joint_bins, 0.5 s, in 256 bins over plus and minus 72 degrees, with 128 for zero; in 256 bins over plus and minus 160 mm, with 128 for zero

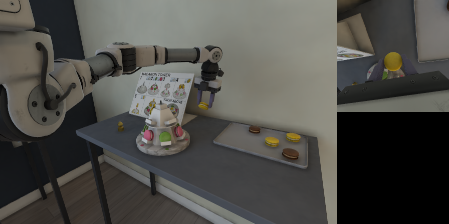R joints -16 100 96 66 88 90 -35, 877 -161 995, 11 13 -98, -24 -96 -15, 47. Torso joints 683. Base. Camera 104 -311 1225, 87 38 -32, 39 -92 -5

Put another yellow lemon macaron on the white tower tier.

123 135 133 120 103 157 155 98 128 128 128 128
